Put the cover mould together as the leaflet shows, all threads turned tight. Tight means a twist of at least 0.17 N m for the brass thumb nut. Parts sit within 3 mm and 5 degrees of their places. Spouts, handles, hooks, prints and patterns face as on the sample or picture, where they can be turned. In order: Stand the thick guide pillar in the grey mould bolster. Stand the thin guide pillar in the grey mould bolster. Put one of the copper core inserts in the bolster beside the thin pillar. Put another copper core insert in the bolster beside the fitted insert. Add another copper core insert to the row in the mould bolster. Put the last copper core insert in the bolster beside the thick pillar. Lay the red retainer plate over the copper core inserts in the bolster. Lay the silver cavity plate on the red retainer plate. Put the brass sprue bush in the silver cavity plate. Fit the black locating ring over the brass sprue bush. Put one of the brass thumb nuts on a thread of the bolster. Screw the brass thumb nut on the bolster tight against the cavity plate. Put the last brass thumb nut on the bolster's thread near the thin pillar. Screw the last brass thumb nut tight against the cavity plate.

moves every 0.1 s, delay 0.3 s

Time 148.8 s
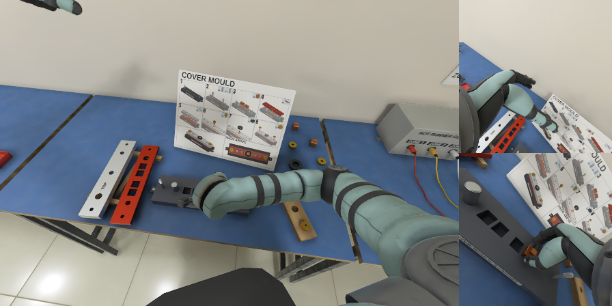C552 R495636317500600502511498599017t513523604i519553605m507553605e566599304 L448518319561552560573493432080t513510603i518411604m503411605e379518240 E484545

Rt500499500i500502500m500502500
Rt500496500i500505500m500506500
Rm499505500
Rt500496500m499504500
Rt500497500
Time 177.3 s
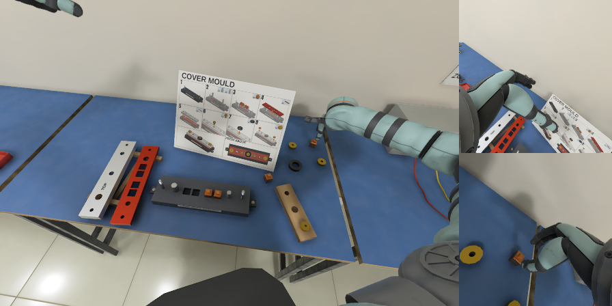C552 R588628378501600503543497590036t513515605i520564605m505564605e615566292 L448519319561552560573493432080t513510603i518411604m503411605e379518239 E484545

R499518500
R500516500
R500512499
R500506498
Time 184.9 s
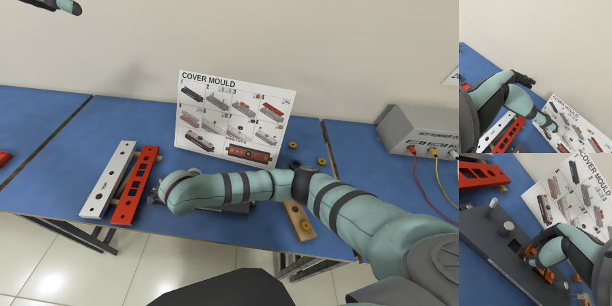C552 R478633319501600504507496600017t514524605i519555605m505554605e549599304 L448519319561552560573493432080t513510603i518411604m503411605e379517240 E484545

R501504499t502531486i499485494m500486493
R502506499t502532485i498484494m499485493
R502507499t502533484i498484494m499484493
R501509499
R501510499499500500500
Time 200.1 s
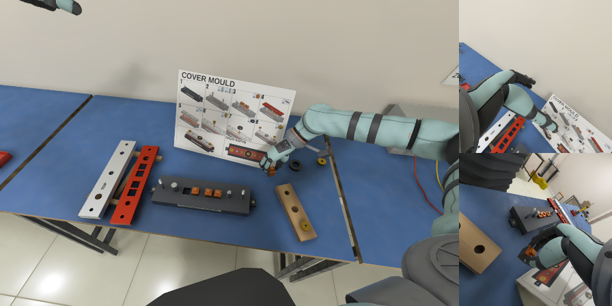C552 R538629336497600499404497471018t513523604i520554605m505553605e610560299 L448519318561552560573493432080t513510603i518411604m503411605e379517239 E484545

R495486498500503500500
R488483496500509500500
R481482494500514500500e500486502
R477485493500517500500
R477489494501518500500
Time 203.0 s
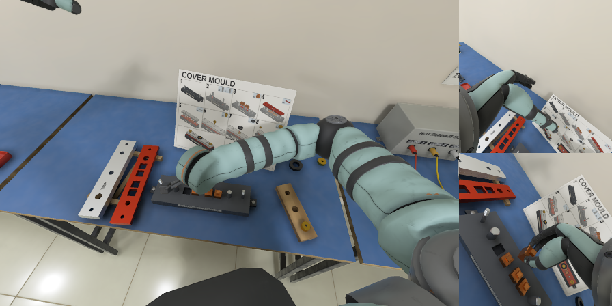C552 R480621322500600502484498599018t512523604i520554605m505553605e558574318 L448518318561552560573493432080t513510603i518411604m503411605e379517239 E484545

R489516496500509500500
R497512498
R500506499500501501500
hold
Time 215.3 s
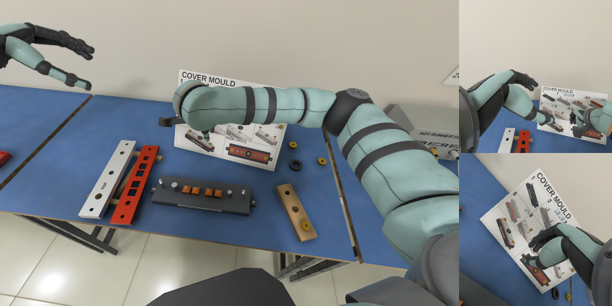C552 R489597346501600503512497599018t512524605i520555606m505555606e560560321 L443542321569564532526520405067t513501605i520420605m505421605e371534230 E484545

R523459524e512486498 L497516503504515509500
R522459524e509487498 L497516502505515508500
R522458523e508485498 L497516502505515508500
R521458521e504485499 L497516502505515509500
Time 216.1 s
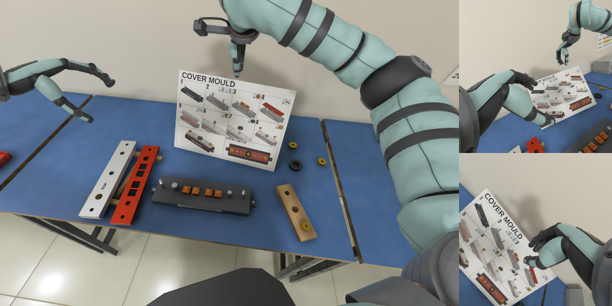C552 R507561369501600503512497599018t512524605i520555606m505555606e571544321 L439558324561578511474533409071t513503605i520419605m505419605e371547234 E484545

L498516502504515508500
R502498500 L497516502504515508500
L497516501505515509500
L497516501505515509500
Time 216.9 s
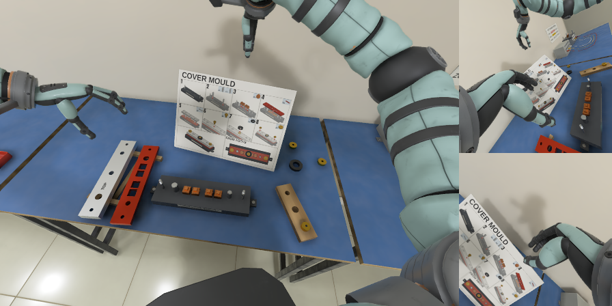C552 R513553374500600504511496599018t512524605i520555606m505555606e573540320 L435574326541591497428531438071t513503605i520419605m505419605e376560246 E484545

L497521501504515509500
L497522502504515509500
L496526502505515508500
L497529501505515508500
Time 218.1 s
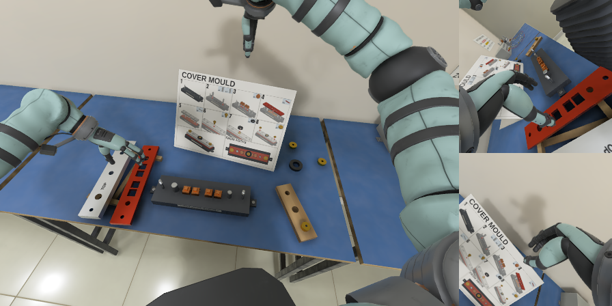C552 R513553374500600504511496599018t512524605i520555606m505555606e573540320 L428617329505600499400505501071t513503605i520419605m505419605e390573261 E484545

L500506499500500501500
hold
hold
L501498499
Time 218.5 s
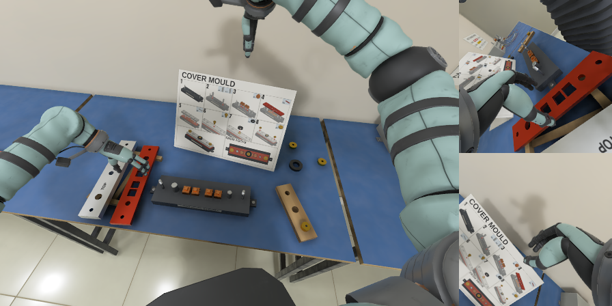C552 R513553374500600504511496599018t512524605i520555606m505555606e573540320 L428628329503600500400503503071t513503605i520419605m505419605e393579261 E484545

hold
R500498498
R499498497 L501497498
hold
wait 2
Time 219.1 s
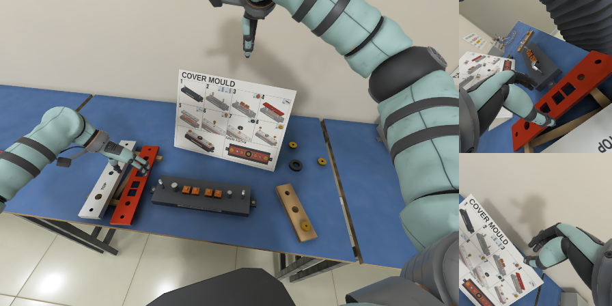C552 R513553374500600504511496599018t512524605i520555606m505555606e573540320 L428628329503600500400503504071t513503605i520419605m505419605e393579261 E484545

R501499499 L501504499
L501511499
L501517498501500500500
L501519498
L501517499
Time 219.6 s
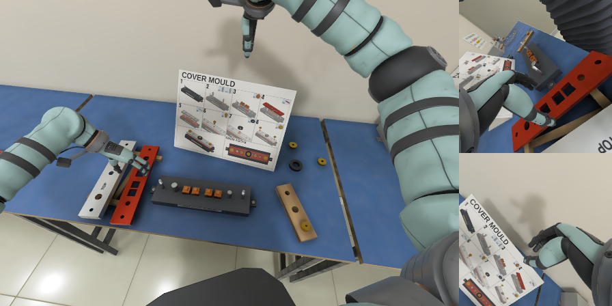C552 R512553373500600504511496599018t512524605i520555606m505555606e572540320 L428628329503600500400503504071t513503605i520419605m505419605e393580261 E484545

L500513499
L500506498
hold
hold
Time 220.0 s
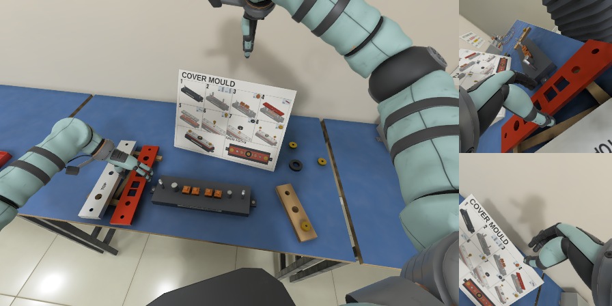C552 R512553373500600504511496599018t512524605i520555606m505555606e573540320 L429636329503600500400503504071t513503605i520419605m505419605e396584261 E484545

Lt500498500i500504500m500503500
Lt500495500i500506500m500505500
Li500506500m500505500
Lt500496500i500506500m500505500
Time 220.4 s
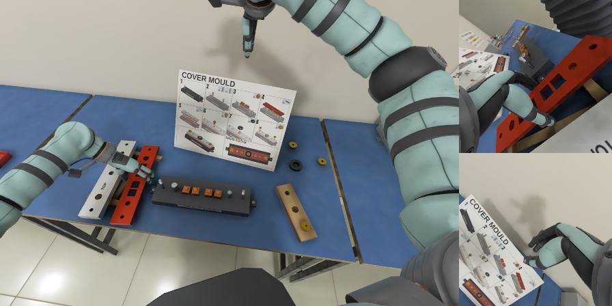C552 R512553373500600504511496599018t512524605i520555606m505555606e572540320 L429639329503600500400503504071t513503605i520419605m505419605e396585261 E484545

Lt500496500i500506500m500505500
Lt500496500i500506500m500505500
Lt500496500i500500501m500505500
Lt500501500i500499500m500502500
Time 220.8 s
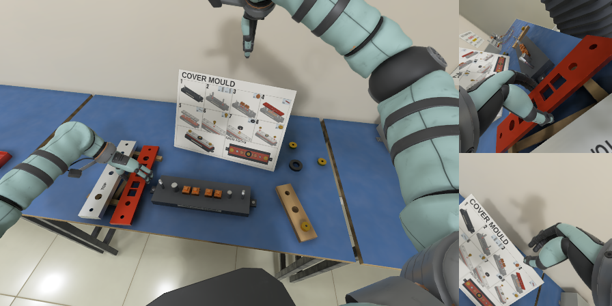C552 R512553373500600504511496599018t512524605i520555606m505555606e572540320 L429639329503600500400503504059t513497605i520426605m505425605e396585261 E484545

Lt500492500i500505500m500503500
Lt500483499i499510499m500507499
L501498499t501476498i499512499m500510498
L501494499m500510498
L501488499t501476497i499513499m500512498
L500482499
L500479499
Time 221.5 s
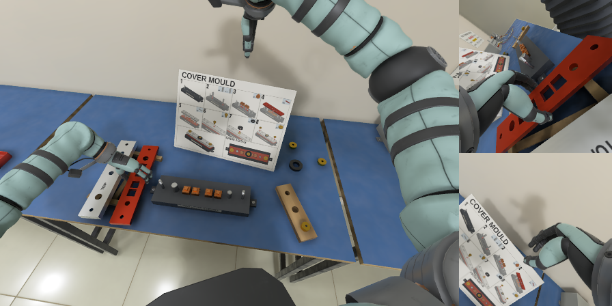C552 R512553373500600504511496599018t512524605i520555606m505555606e573540320 L429639329503600500400503504053t513495605i520429605m505429605e396585261 E484545

L501478498
L501482498
L500489499
hold
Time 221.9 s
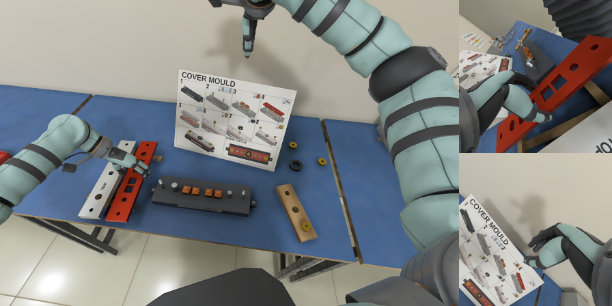C552 R512553373500600504511496599018t512524605i520555606m505555606e573540320 L429632329503600501400503504053t513495605i520429605m505429605e395582261 E484545

hold
hold
L501491499
L503484498500498500500
L509478496500494500500
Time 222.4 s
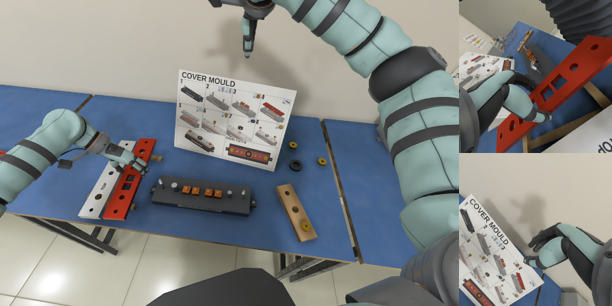C552 R512553373500600504511496599018t512524605i520555606m505555606e573540320 L429629329503600500400503504052t513494605i520429605m505429605e393580261 E484545

L515475495500489500500
L520478495500485500500
L522483494500483500500
L523487494500483500500
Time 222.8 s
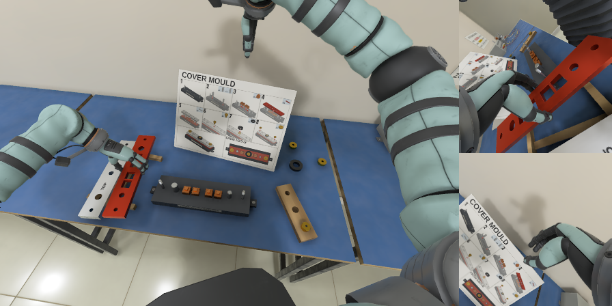C552 R512553373500600504511496599018t512524605i520555606m505555606e573540319 L430625328503600500400503501052t513495605i520429605m505429605e391578259 E484545

L523490494500483500500
L522493494500483499500
L522494495500483499500
L522495494500482500500t502476497
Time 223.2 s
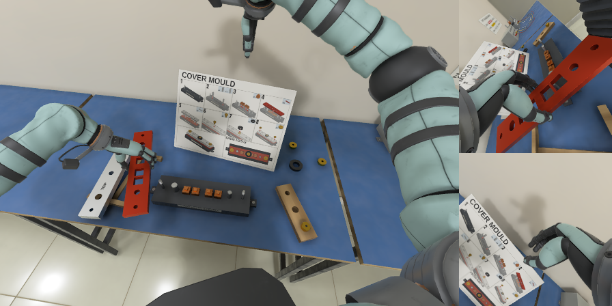C552 R512553373500600504511496599018t512524605i520555606m505555606e573540320 L440617327502600501403502475052t513495605i520429605m505429605e387577256 E484545

L522496494500482500500
L522496494500483500500
L522496494500483500500
L522497494500483499500
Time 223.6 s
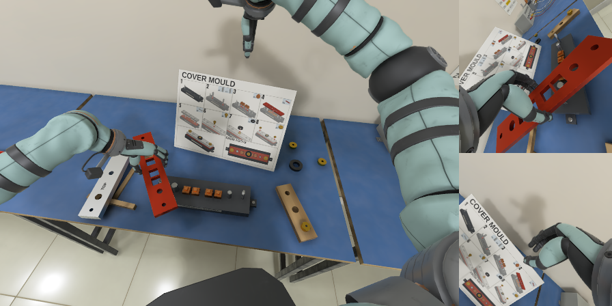C552 R512553373500600504511496599018t512524605i520555606m505555606e573540320 L450615325501600501414502449052t513495605i520429605m505429605e386576254 E484545

L521498495500483499500
L521498494500482500500
L522498494500482500500
L522499494500483500500
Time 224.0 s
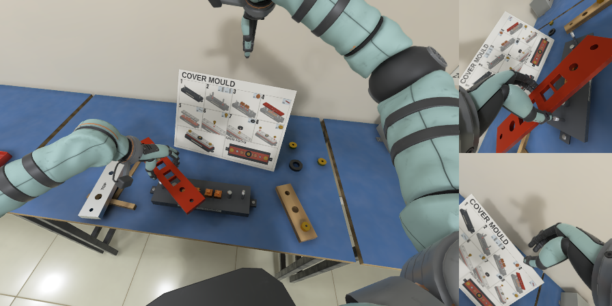C552 R512553373500600504511496599018t512524605i520555606m505555606e572540320 L459615323501600502430502428052t513495605i520429605m505429605e388577257 E484545

L522500494500483500500
L523501494500482500500
L523502494500482500500
L523505494500483500500
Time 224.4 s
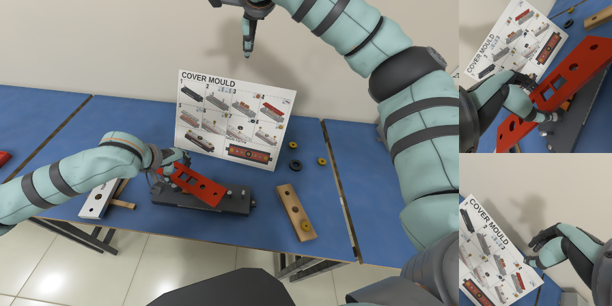C552 R512553373500600504511496599018t512524605i520555606m505555606e572540320 L469616321500600502452502412052t513495605i520429605m505429605e394580261 E484545

L521508494501484500500
L515509496501489500500
L508508497500494500500
L503504497
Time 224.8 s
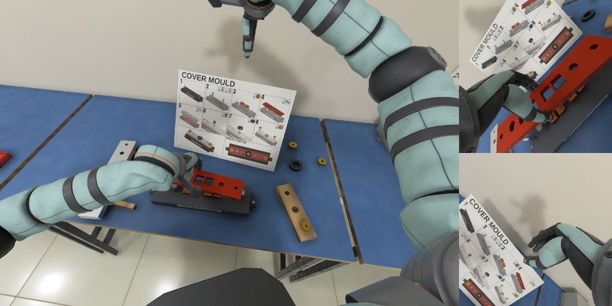C552 R512553373500600504511496599018t512524605i520555606m505555606e572540320 L477617319500600502474502403052t513495605i520429605m505429605e404585268 E484545

hold
R499498498
hold
hold
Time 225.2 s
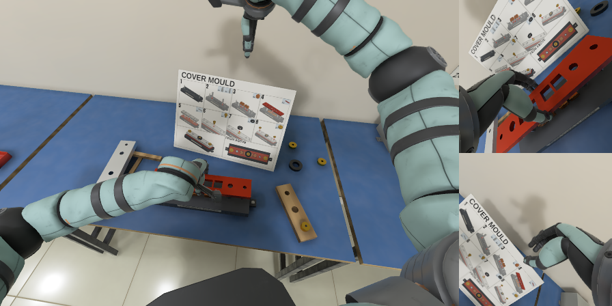C552 R512553373500600504511496599018t512524605i520555606m505555606e572540320 L483622318499600502489502401052t513495605i520429605m505429605e410588269 E484545

hold
L499497499
hold
L499498499
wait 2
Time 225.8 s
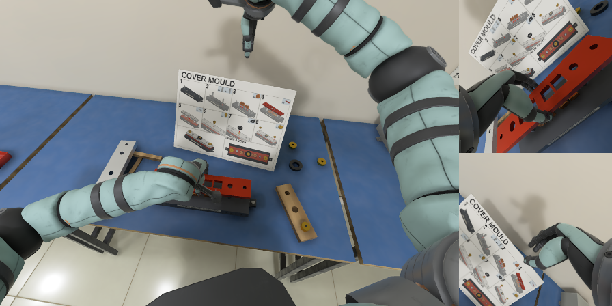C552 R512553373500600504511496599018t512524605i520555606m505555606e572540320 L483622318499600502489502401052t513495605i520429605m505429605e410588269 E484545

hold
L500498498
L500500498
L500502499
L500504499500501499500
L499504498
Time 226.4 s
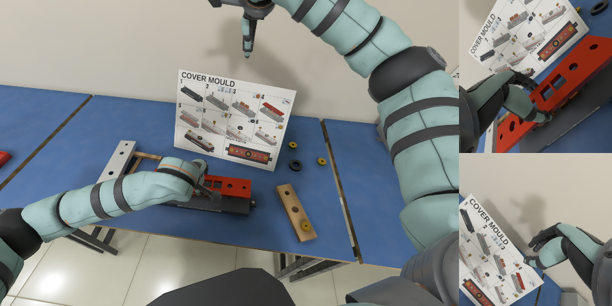C552 R512553373500600504511496599018t512524605i520555606m505555606e572540320 L483623318499600502489502401052t513495605i520429605m505429605e410589269 E484545

L499503498
L500501499
hold
hold
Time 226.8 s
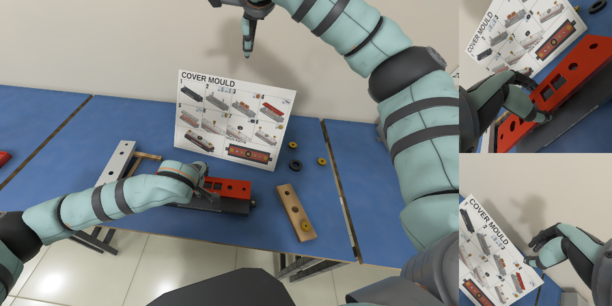C552 R512553373500600504511496599018t512524605i520555606m505555606e572540320 L483625318500600502488502401052t513495605i520429605m505429605e410590268 E484545

L500501498
L499504498
L499506499
L500507499
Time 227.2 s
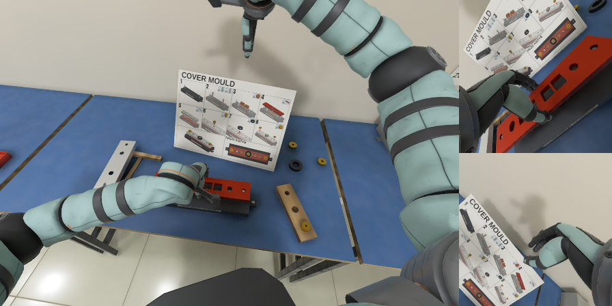C552 R512553373500600504511496599018t512524605i520555606m505555606e572540320 L483626318500600502488502401052t513495605i520429605m505429605e410590268 E484545

L500508499
L500508498
L500508498
L500507499
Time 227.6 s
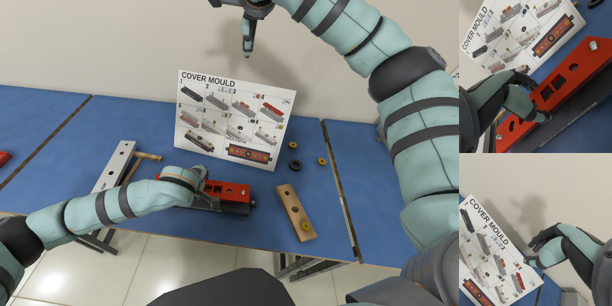C552 R512553373500600504511496599018t512524605i520555606m505555606e572540320 L483630318500600502488502401052t513495605i520429605m505429605e410592266 E484545

L500506499
L500504499
hold
hold
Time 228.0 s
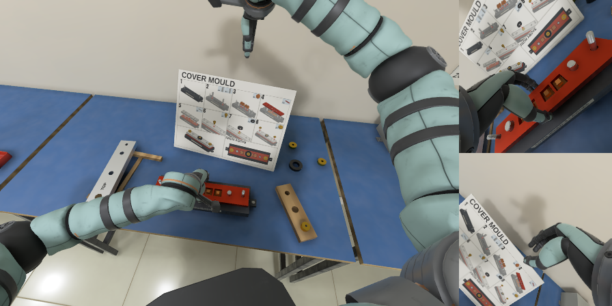C552 R512553373500600504511496599018t512524605i520555606m505555606e572540320 L483635318500600502488502401052t513495605i520429605m505429605e411594265 E484545

hold
L500498499
Lt500482498i500509499m499509498
Lt500494500i500503500m500503500
Lt500501500i500499500m500499500
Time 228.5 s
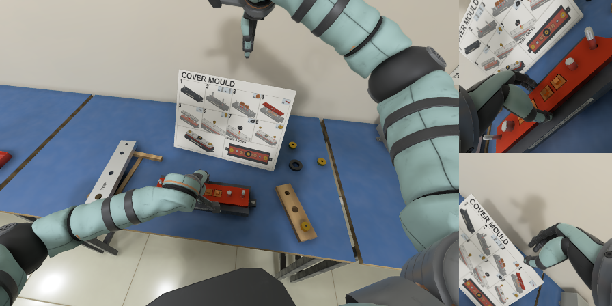C552 R512553374500600504511496599018t512524605i520555606m505555606e572540320 L483636318500600502488502401053t513495605i520430605m505429605e411595265 E484545

Lt500501500i500499500
Lt500501500i500498500m500498500
Lt500502500i500498500m500498500
Lt500505500i500493500m500493500
Lt500506500i500492500m500492500
Lt500503500i500494500
hold
L499497499
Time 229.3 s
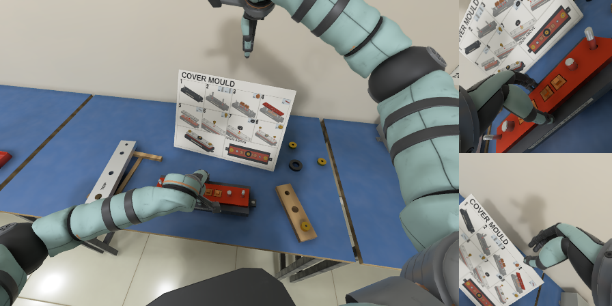C552 R512553373500600504511496599018t512524605i520555606m505555606e572540320 L483636318500600502488502401061t513499605i520425605m505425606e411595265 E484545

L499493499
L499487499
L496478499e494488505
L490471500e489484505
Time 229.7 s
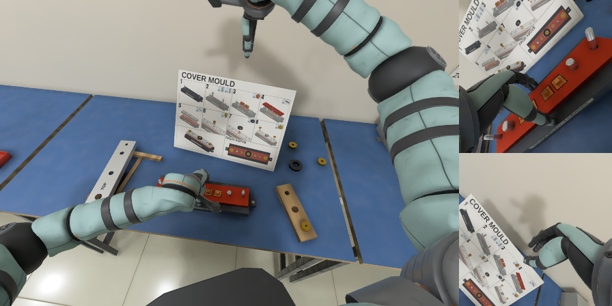C552 R512553373500600504511496599018t512524605i520555606m505555606e572540320 L483635318500600502488502401070t513502605i520419605m505419605e411594265 E484545

L480469502e482482501
L470472503e475481496
L467480503e474484491
L469489502e477489488
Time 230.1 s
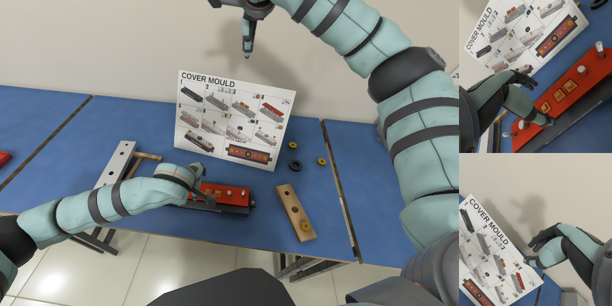C552 R512553374500600504511496599018t512524605i520555606m505555606e572540320 L480627318500600503488503401070t513502605i520419605m505419605e408590266 E484545

L476495502e483493490
L485498501
L493498500
hold
